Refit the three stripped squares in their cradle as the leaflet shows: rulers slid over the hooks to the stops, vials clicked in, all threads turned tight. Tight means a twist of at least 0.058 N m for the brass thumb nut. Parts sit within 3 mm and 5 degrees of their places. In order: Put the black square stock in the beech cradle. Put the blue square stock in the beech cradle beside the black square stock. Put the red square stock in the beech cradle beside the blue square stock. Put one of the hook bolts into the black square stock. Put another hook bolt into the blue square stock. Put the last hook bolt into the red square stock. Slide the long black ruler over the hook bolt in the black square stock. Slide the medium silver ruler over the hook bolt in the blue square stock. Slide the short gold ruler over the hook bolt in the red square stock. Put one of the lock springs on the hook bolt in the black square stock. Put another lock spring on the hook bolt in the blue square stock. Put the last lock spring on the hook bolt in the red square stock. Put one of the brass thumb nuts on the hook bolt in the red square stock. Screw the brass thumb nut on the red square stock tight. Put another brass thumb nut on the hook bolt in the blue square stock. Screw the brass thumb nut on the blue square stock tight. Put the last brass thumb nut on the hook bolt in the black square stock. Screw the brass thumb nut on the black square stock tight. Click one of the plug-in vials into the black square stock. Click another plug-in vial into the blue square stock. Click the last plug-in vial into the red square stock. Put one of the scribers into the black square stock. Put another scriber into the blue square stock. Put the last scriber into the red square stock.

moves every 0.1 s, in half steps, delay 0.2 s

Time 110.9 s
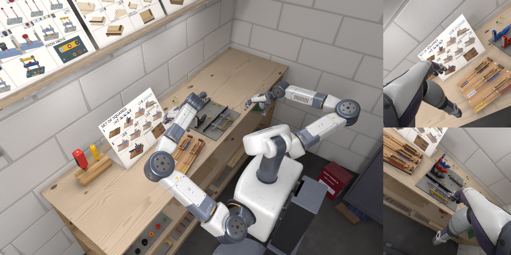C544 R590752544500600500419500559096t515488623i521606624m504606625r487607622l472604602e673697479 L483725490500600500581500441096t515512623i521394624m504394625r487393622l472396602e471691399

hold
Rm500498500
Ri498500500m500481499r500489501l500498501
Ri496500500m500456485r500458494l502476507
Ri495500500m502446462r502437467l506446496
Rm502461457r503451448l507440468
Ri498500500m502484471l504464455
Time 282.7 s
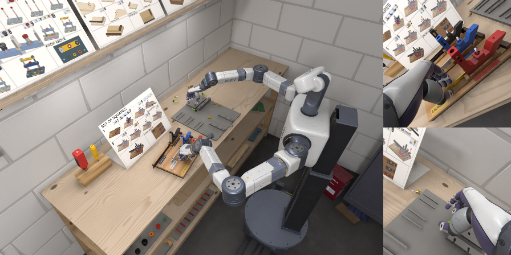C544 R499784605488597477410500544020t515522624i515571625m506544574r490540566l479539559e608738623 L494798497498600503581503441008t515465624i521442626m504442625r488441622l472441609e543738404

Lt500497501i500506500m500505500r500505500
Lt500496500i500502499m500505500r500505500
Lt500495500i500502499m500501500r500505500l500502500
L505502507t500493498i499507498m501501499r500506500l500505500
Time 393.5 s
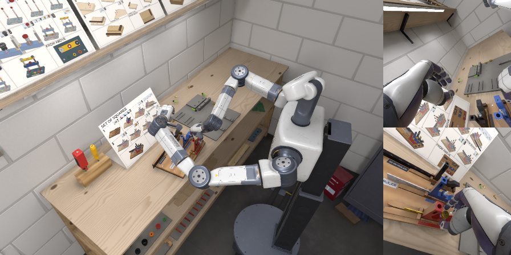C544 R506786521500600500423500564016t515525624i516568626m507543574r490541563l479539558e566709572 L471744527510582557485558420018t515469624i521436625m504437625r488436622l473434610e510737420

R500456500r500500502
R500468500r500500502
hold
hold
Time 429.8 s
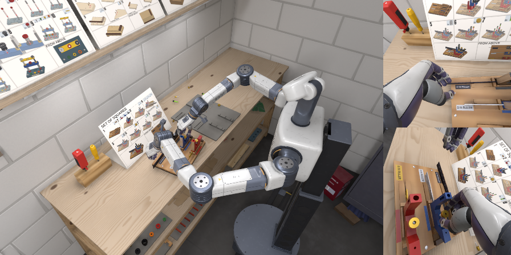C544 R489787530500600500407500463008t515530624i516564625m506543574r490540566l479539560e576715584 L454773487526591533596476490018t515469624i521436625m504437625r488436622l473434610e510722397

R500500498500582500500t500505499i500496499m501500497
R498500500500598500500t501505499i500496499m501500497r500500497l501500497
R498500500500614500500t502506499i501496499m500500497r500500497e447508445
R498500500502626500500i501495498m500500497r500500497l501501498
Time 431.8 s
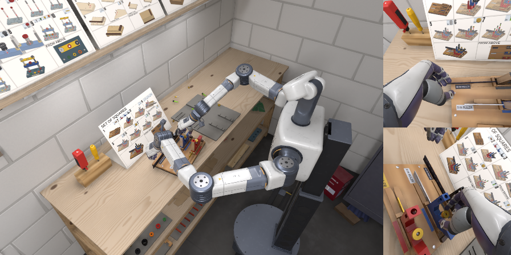C544 R489787529501600501404501473013t515527624i516567625m507543572r491540564l478540558e575713583 L455773487526591533596476490018t515469624i521436625m504437625r488436622l473434610e510722397

R500500500500502500500e502510502
R502502498500538500500t500501500i500499500e502518502
R500502498500562500500t500504499i500496499m500500498r499500499l500500499
R500500500500576502500t501507498i501493498m500500497r500500497l500500497
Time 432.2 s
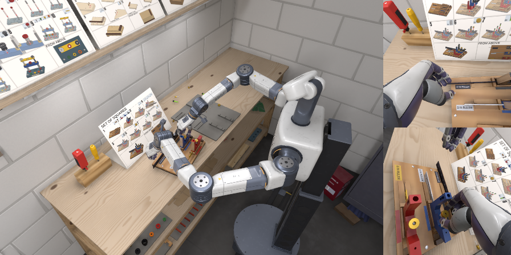C544 R489787530501600500405501469008t515530624i516564625m506544574r491540566l479539560e576716584 L454773487526591533596476490018t515469624i521436625m504437625r488436622l473434610e510722397

R498498500500592500500m500500497r500500497l501500497
R498500500500610500500t501506499m500500497r500500497
R498500498502622500500m500500497r500500497l501501498e438510431
R498500498502628500500i500495499m500500497l500500498
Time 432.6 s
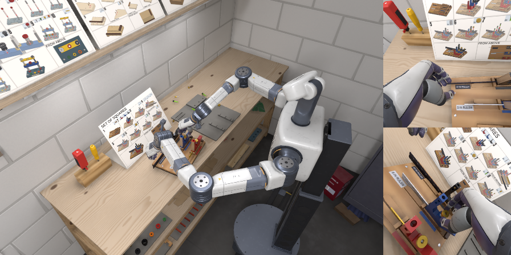C544 R489787530501600499404501528006t515532623i516562624m506544571r490540562l479539557e571718579 L455773487526591533596476490018t515469624i521436625m504437625r488436622l473434610e510722398

R498500498502630500500m500500497r500500497l500500498
R500500498500628498500l500500498e436522398
R502500498502592498500t500502499i500498499m501500500r500501500l500501500
Rt500499500i500501500m500500502r500500502l500500501
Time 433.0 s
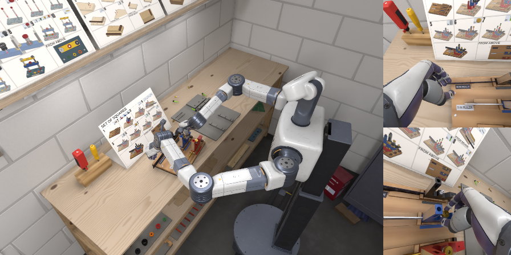C544 R488787530499600499457500590006t515532624i516562625m506544567r491540559l479539554e559722563 L454773487526591533596476490018t515469624i521436625m504437625r488436622l473434610e510722398

R500500500500474498500t500497500i500502500
R500498502500414498500
R501500504500380500500e556472592
R504500503500370500500t500498500l501500501
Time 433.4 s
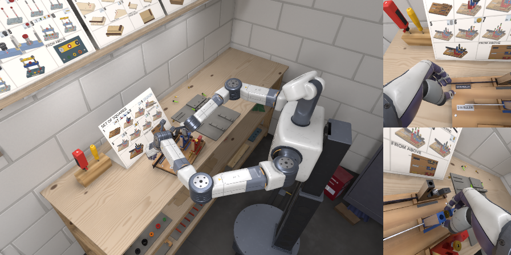C544 R488787529500600500453500588009t514530624i516564625m506544569r491540561l479539555e560721563 L454773487526591533596476490018t515469624i521436625m504437625r488436622l473434610e510722397

R502500500500370500500t500499500
R500500498498372500500e563488573
R500500500498388500500t501499500i500501500m500500502r500500502l500500502e548478550 Le500498500
R500498502498404502500i500502500m500499503
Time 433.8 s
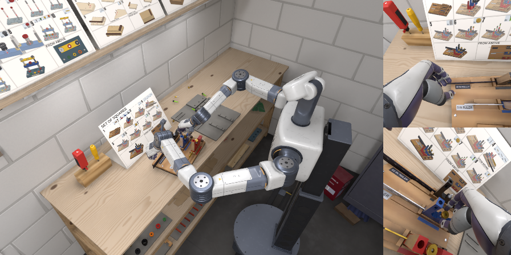C544 R489787529501600501403501523011t514528624i516564625m506544569r491540561l479539556e572718579 L455773487526591533596476490018t515469624i521436625m504437625r488436622l473434610e510722397

R500500500498418502500i499502500m500499504r499500503
R498498500498434502500t500503501i499497501m500500504r499501503l500500503e514502511
R498498502498460502500i500497501
R498500502498494502500t500504500i500496500
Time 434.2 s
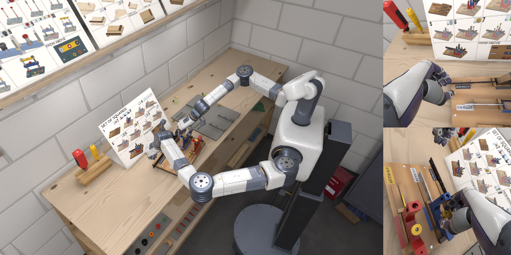C544 R489787529500600501406501466011t515528624i515565625m506543573r490540565l479539558e576716584 L455773487526591533596476490018t515469624i521436625m504437625r488436622l473434610e510722397

R500500500500534500500t500505499i501494499m500500499l500500499e496502497
R500500498500562500500t500502500i500499500m500499500l500499500
R500500498500578500500m500499500
R500500498500594500500m500500501
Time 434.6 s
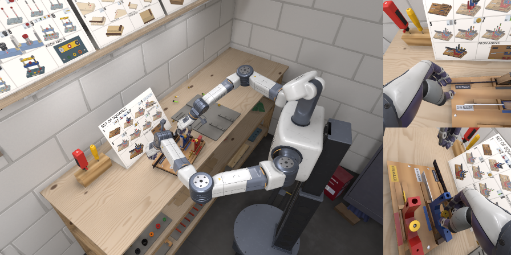C544 R489787530500600500402500479007t515531624i516562626m506543574r490541566l478539559e576716584 L455773487526591533596476490018t515469624i521436625m504437625r488436622l473434610e510722397

R500500500500610500500m500501500e451504450
R498500500502622500500i500499499
R498500500502630500500t501502499l501501500e429510413
R498500498502632500500
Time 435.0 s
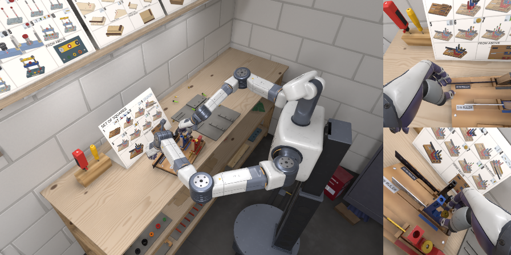C544 R489787530500600499411500546007t515531625i516562626m506544574r490541566l478538560e568717576 L455773487526591533596476490018t515469624i521436625m504437625r488436622l473434610e510722398

R500500498502628498500t501499499i499503499
R503500496500592498500t501496499i499505499e457518425
R502500498t501496500i499506500
R502500502502474498500i500503501
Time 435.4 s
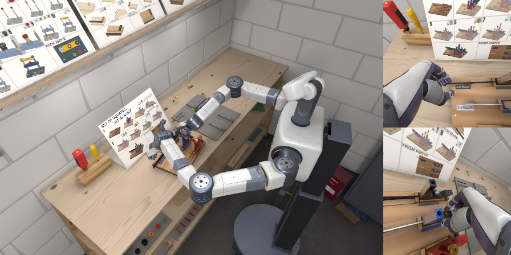C544 R488787529499600499472500596010t515529624i515565624m506544574r490541566l479539560e557722559 L454773487526591533596476490018t515469624i521436625m504437625r488436622l473434610e510722397

R502502502502414498500
R502500502500380500500e556474592
R502500502498370500500i500499500
R500498500498370500500e567482586
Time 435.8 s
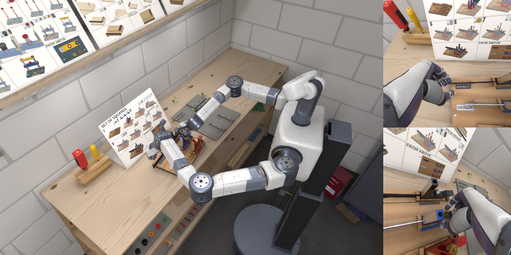C544 R488787530500600500436500577014t515526624i515568625m506544574r490541566l479539560e562719568 L454773487526591533596476490018t515469624i521436625m504437625r488436622l473434610e510722397

R500500498500374500500 Le500504500
R500498498500386502500e548478550 Le500506500
R500500500498406502500
R498496502498420502500
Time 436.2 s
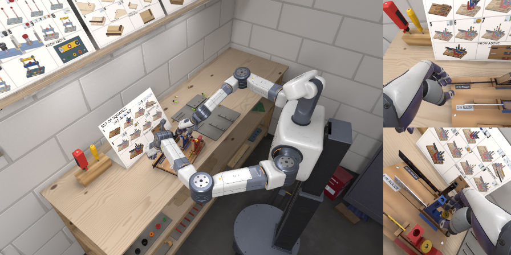C544 R489787529501600501400501504014t515526624i515567625m506544574r490541566l479539560e573716581 L455773487526591533596476490018t515469624i521436625m504437625r488436622l473434610e510723397

R498498502498434502500
R498498502498458502500
hold
hold
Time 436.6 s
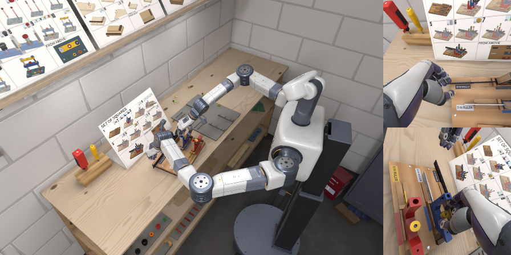C544 R489787530500600500408500461014t515526624i515567625m506544574r490541566l479539560e576716584 L455773487526591533596476490018t515469624i521436625m504437625r488436622l473434610e510723397

hold
R495500503t500504500i500495500e498492498
R493500505500504500500e498494498
R495502503502526500500t499504500e498514500
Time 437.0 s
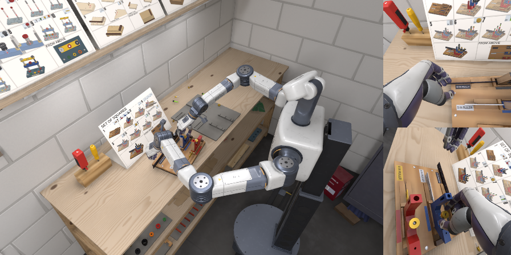C544 R488787530500600500409500460013t516527624i515566626m506544574r490541566l479539560e576716584 L455773487526591533596476490018t515469624i521436625m504437625r488436622l473434610e510723397

R500502500500552498500t500502499i500497499e496524499
R500500500500572500500t501506498i501494498m500500497r500500498l500500498
R498500498500586500500t501507498i501493498r500500497l500500497
R497498495502600500500t501507499m500500497r500500497
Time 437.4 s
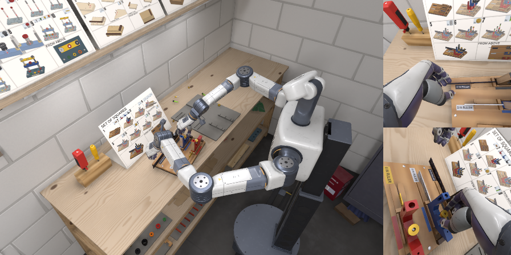C544 R488787530501600500401501487007t515530624i516561625m506544574r490541566l479539559e576718583 L455773487526591533596476490018t515469624i521436625m504437625r488436622l473434610e510723398

R499500496502614500500m500500497r500500497l501500497
R498500498502624502500m500500497r500500497e439510427
R498500498502630500500t503508498m500500497r500500497l501501498
R496500497502630500500t504507498m500500497r500501497l500500498e434516400
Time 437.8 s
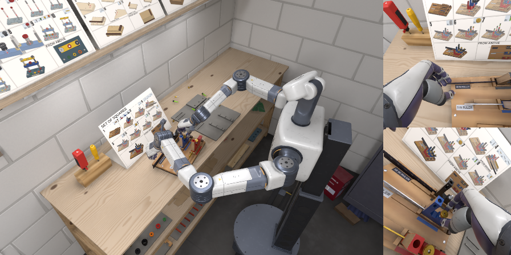C544 R488787530500600499417501556006t513531624i516560625m507544569r490540561l479539555e567721574 L455773487526591533596476490018t515469624i521436625m504437625r488436622l473434610e510723398

R499502494502614498500t502504499i500497499m500500499r500500499l500500499
R503500494502572500500t500500501i500499500m500500501r500500501l500500501
R505500495502510500500t500497501i500501500m500500502
R504502499500442500500t500495500i500502499
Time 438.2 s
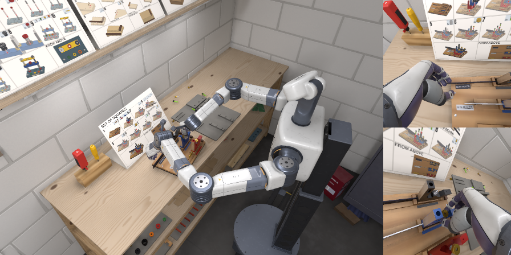C544 R488787530500600500475500597007t513531624i515562625m507544568r490541560l479540554e557724558 L454773487526591533596476490018t515469624i521436625m504437625r488436622l473434610e510723398

R502500500500394498500e544474578
R504500503500374498500t500498500
R502498500500370500500t501499500i500503501m500500502r500500502l500500502e566476590
R502500500498372500500m500499503
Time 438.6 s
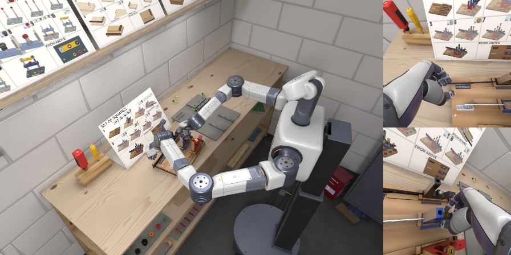C544 R488787530501600500428500569012t513527624i516563624m507544569r490541561l479540555e564721570 L455773487526591533596476490018t515469624i521436625m504437625r488436622l473434610e510722397

R500498500498378502500t502500500i500503501m500499504r500500502e557482564
R500498500498396502500m499500502r500500502l500500502
R500498500498412502500m499500502r500500502e526482523 Le500498502
R498500502498424502500t500503500i499497500r500500503l501499502
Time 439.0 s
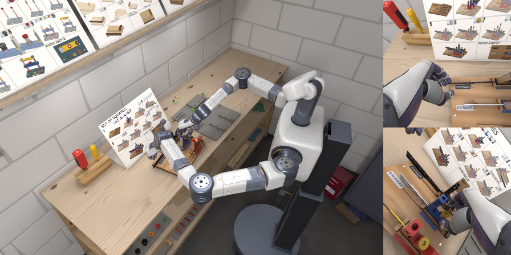C544 R489787529501600501400501496014t515526624i516567625m506543573r490541563l478540557e575717582 L454773487526591533596476490018t515469624i521436625m504437625r488436622l473434610e510722397

R493498503500446502500t500504500i499495500m500500501
R491500504t500504500i500495500
R495500503500514500500i500497499e498506500
R498500502498550500500t501506499i501494498m500500498r500500498l500500498
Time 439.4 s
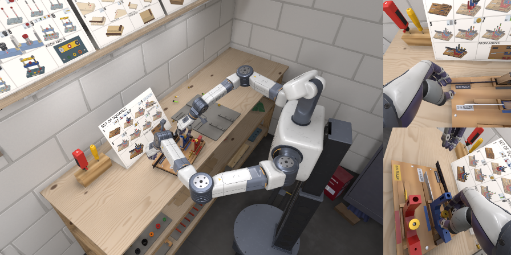C544 R488787530500600501408500460009t515529624i515563626m506543574r490541566l479539559e576717584 L454773487526591533596476490018t515469624i521436625m504437625r488436622l473434610e510722398

R500500498498572500500t501507498i501493498m500500497r500500497
R498498500500584500500t501507498m500500497r500500497l501500497
R498500500502600500500t501508498i501494499m500500497r500500497
R498498498502614500500m500500497r500500497l501501497e447502445
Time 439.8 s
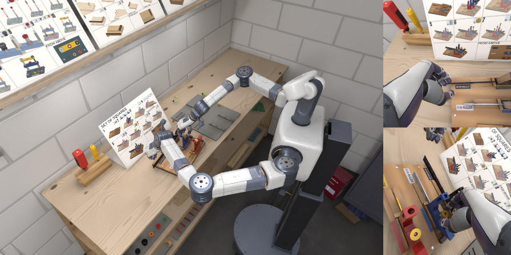C544 R488787530501600500400501499006t515531624i516560625m506544571r490541563l479539557e574718582 L455773487526591533596476490018t515469624i521436625m504437625r488436622l473434610e510723398

R498500498502624500500i501494498m500500497r500500497
R498500498502628500500m500500497r500500497l500500498
R498500498502632500500t503507498m500500497r500500497l500500498e435522402
R501500496502618500500t502504499i500496499m500500499r500500499
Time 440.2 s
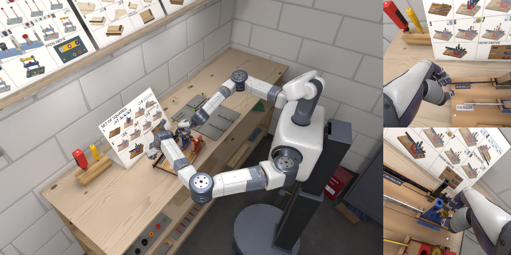C544 R488787530500600499429501571006t513531624i516560625m506544568r490540560l479540554e564720570 L455773487526591533596476490018t515469624i521436625m504437625r488436622l473434610e510723398

R503500494502574498500t501501500i500499500m500500501r500500501l500500501
R507500495500518498500t500498500i500501500m500500502
R505500497500448498500t500496500i500503500e519482538
R502500500500398500500t500496500
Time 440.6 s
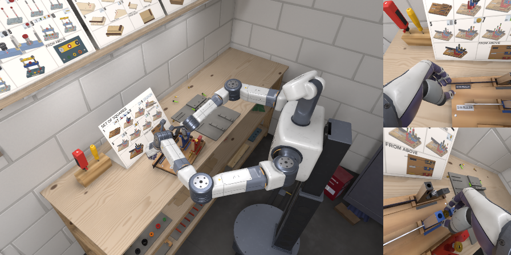C544 R488787530500600500474500597007t513530624i516562625m506544568r491540560l479540554e557723558 L454773487526591533596476490018t515469624i521436625m504437625r488436622l473434610e510723398

R502500502500374500500i500503500r500500501e561474595
R504500503500370500500t501499500i500503500m500500502r500500502l500500502
R502500500500370500500r500501503l500499504e566484582
R502500500500378500500i499502500m500500502r499501503e557484564 Le500500500
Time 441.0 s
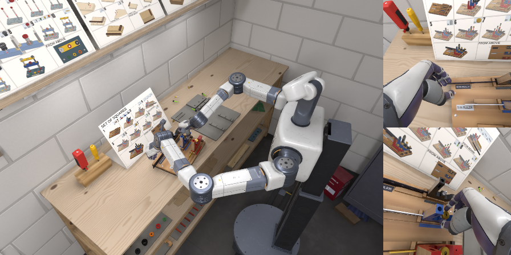C544 R488787530500600500416500554012t513527624i516565625m506544569r491540561l479540555e567719574 L455773487526591533597476490018t515469624i521436625m504437625r488436622l473434610e510723397

R500498500498394500500m500500502r500500502e543478543 Le500498500
R500500500498410500500m500500502r500500502l500500502
R498500502498422502500t501501500i500498500m500500504r500499502
R495498503498442502500t501504500i500495500m500500503
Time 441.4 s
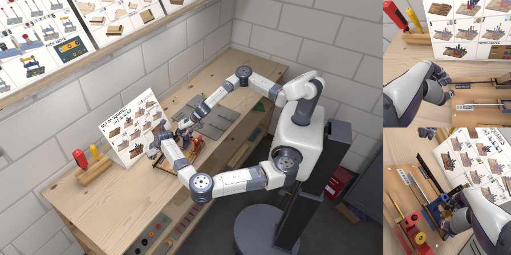C544 R489787529501600501401501484013t514527624i515567625m506544571r490541564l478539559e575715583 L455773487526591533596476490018t515469624i521436625m504437625r488436622l473434610e510723397

R491498504498470502500
R493500503498510500500
R498502502500546500500t500501500i500498499
R500502500500568500500t501504499i501494498m500500498r500501498l501501498
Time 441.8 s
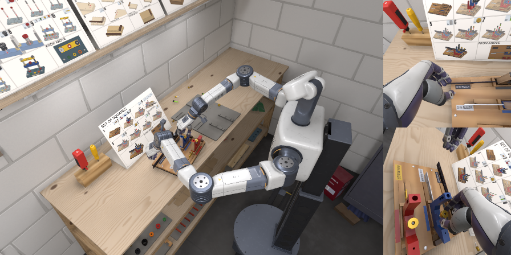C544 R488787530500600500407500462008t515530624i515563625m506544574r490540566l478539560e576717584 L455773487526591533596476490018t515469624i521436625m504437625r488436622l473434610e510723398

R498500498500580500500t501507498i501493498m500500497r500500497
R498500500500596500500m500500497r500500497l501501497
R498498498502610500500m500500497r500500497
R498498498502624500500m500500497r500500497l500500498e438512429
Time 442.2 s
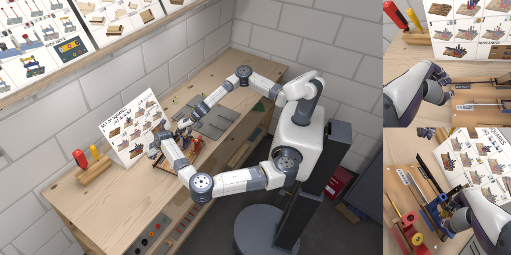C544 R488787530501600500401501513006t514531624i516559624m507544572r490540563l479540557e573716580 L455773487526591533596476490018t515469624i521436625m504437625r488436622l473434610e510723398

R497500495502628500500m500500497r500500497l500500498
R497500495502630500500t503506499m500500497r500500497l500500498e435518404
R499500496502622500500t503504499i501496499
R503500494502584498500t501501500i500498500m500500501r500500501l500500501
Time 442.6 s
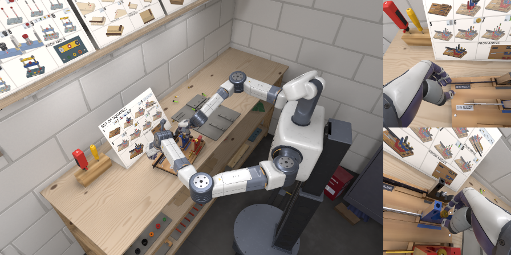C544 R488787530500600499443501582005t513531623i516560625m507544568r490540559l479540554e561719566 L455773487526591533596476490018t515469624i521436625m504437625r488436622l473434610e510723398

R505500493502530498500t501499500i500501500
R505502495500462498500t501496500i500502499e517484530
R502502498500406500500i500501499
R502500500500376500500t500498500
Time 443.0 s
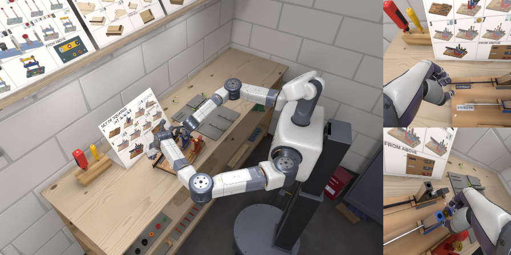C544 R488787529500600500467500594009t513530623i515563625m507544569r490540560l478540555e558721560 L454773487526591533596476490018t515469624i521436625m504437625r488436622l473434610e510723398

R504500503500370500500e566480594 Le500500498
R502500502500370500500i500502501m500500502r500500502l500500501
R500500500498374500500t501499501i500503501m500499503l501499502e560484568 Le500500498
R500498500498392500500i499503501m500499503r500500502l501499503e544478545
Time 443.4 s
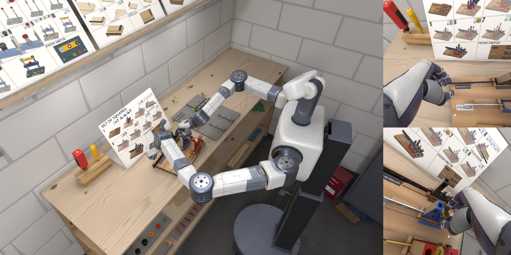C544 R489787530500600501408500539011t514528623i516563625m507544569r490540561l478540556e569717576 L455773487526591533597476490018t515469624i521436625m504437625r488436622l473434610e510722397

R500498502498410502500i499502500m499500502r500500502
R500498502498422502500m499500502r500500502l500500502
R495500503498438502500t501502500i500498500r500500503
R491498504500462502500t501507499i501494499m500501500r500500501l500501500
